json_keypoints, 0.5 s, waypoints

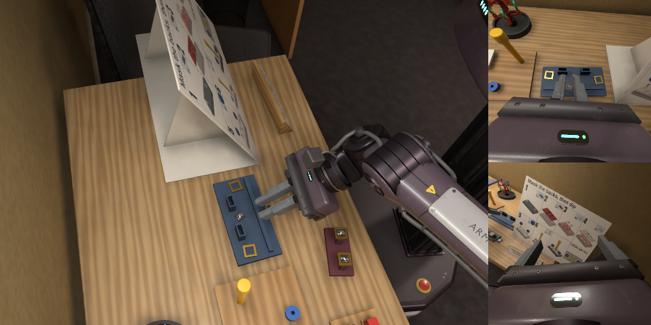R 467 -262 1169, 80 44 -41, 58 -73 36, 110. L 513 197 927, 75 10 -66, 13 -99 0, 16. Base. Camera 626 519 1607, -10 -52 -85, -99 9 7
{"right": {"points": [371.2, -314.5, 1218.2, 429.7, -214.8, 1145.6, 505.3, -309.4, 1192.8]}, "left": {"points": [423.5, 185.0, 1006.1, 515.4, 179.5, 927.2, 510.7, 214.8, 927.2]}, "base": [0.0, 0.0, 0.000]}

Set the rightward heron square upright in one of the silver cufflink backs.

{"right": {"points": [370.6, -313.2, 1218.6, 429.2, -213.6, 1146.0, 504.7, -308.2, 1193.4]}, "left": {"points": [418.5, 229.7, 1011.6, 489.8, 171.3, 933.0, 506.2, 201.2, 933.0]}, "base": [0.0, 0.1, 0.000]}
